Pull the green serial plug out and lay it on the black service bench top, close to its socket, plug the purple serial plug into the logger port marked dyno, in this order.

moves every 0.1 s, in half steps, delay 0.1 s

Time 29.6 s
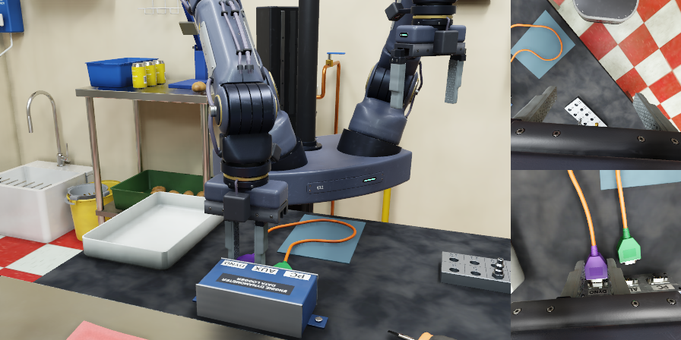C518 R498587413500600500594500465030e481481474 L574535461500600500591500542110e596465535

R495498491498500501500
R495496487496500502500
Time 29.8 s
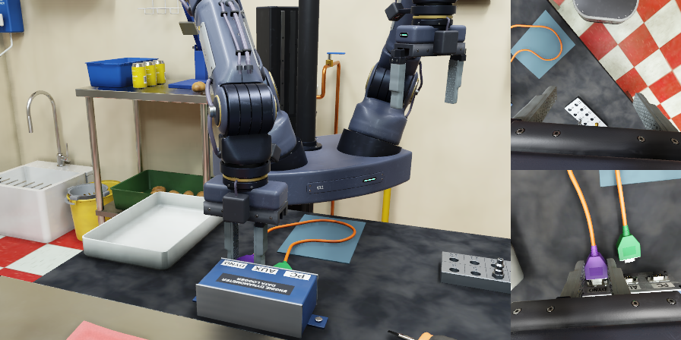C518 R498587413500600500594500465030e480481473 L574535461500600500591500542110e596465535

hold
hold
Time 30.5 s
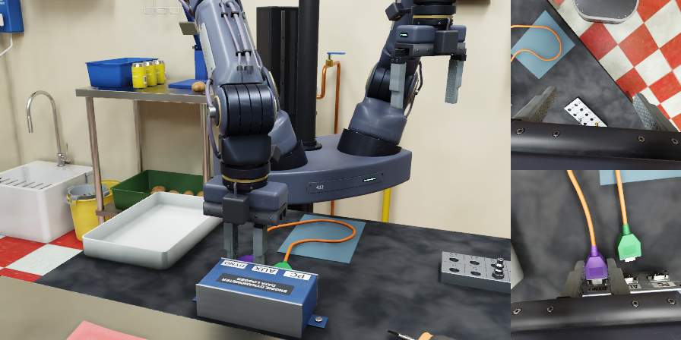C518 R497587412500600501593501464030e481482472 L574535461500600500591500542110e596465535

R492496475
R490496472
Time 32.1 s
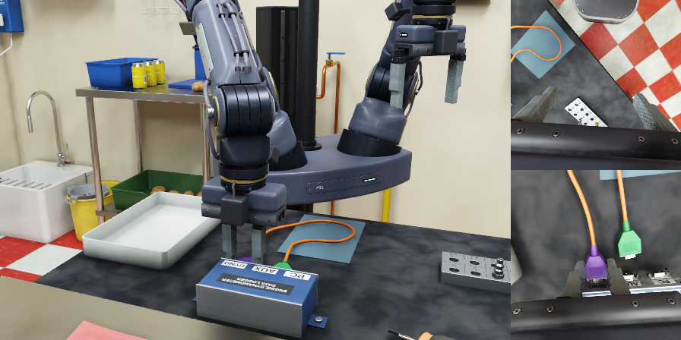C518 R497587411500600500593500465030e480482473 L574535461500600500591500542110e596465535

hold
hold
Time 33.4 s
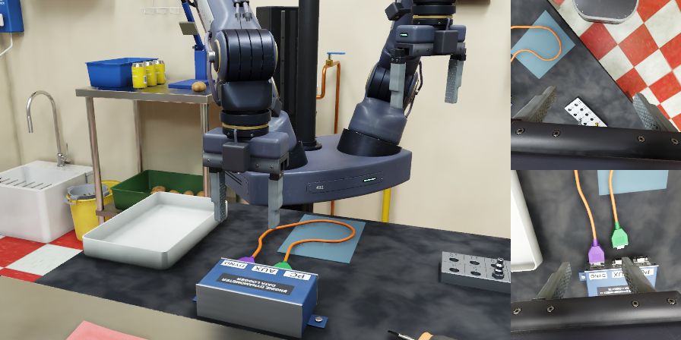C518 R498565415500600500594500465086e479473484 L574535461500600500591500542110e596465535

R505472509
hold
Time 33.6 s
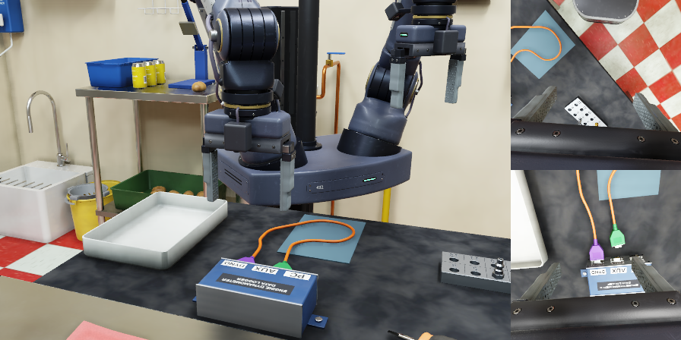C518 R499561416500600499594500465110e479472486 L574535461500600500591500542110e596465535

R501498502
hold
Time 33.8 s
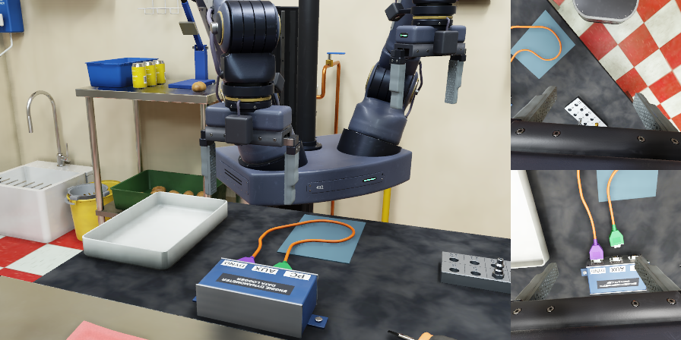C518 R499561416500600500594500465110e479472486 L574535461500600500591500542110e596465535

hold
hold
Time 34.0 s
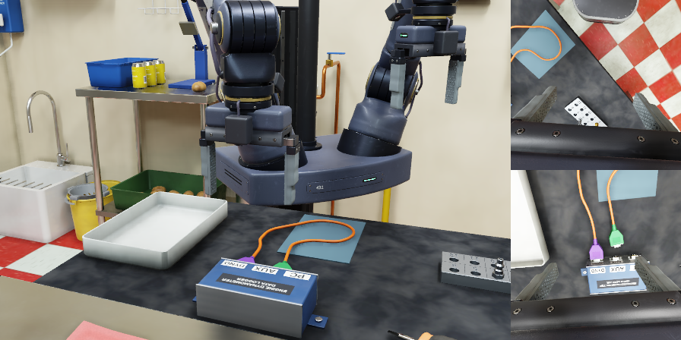C518 R499561416500600500594500465110e479472486 L574535461500600500591500542110e596465535

hold
hold
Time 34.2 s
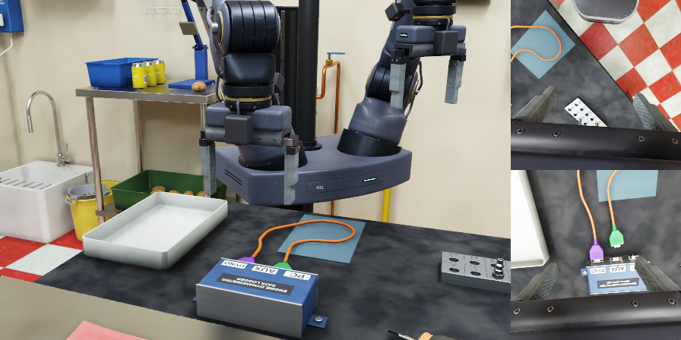C518 R499561416500600500594500465110e479472486 L574535461500600500591500542110e596465535

hold
hold
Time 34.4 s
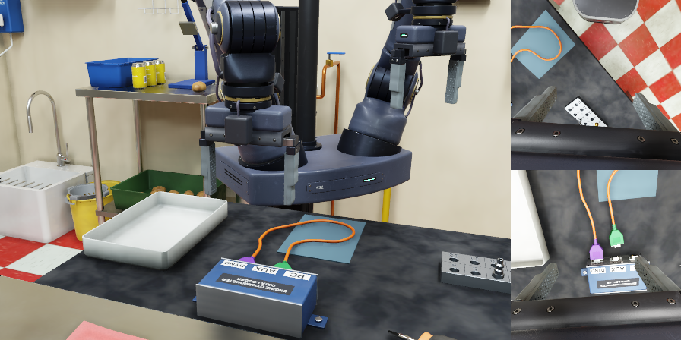C518 R499561416500600500594500465110e479472486 L574535461500600500591500542110e596465535

hold
hold
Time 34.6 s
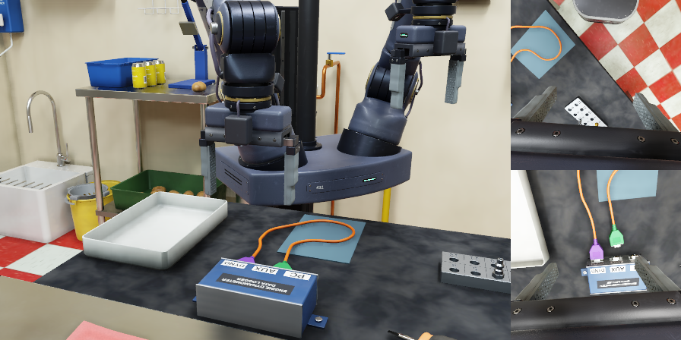C518 R499561416500600500594500465110e479472486 L574535461500600500591500542110e596465535

done
